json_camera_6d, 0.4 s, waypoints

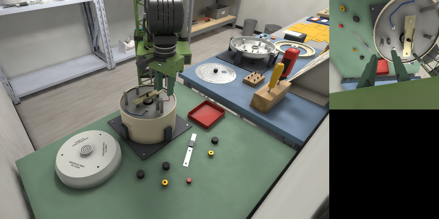R 1 -59 662, 0 76 65, -76 -42 49, 36. Base. Camera 585, 0 -75 -66
{"arm": {"position": [0.001, -0.059, 0.662], "rotation": [-0.646, 0.497, -0.580, -0.763, -0.418, 0.492], "gripper": 0.036}, "base": [0.000, 0.000, 0.000]}

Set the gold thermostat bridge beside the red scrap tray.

{"arm": {"position": [-0.061, -0.069, 0.709], "rotation": [-0.744, 0.435, -0.507, -0.668, -0.486, 0.564], "gripper": 0.036}, "base": [0.000, 0.000, 0.000]}
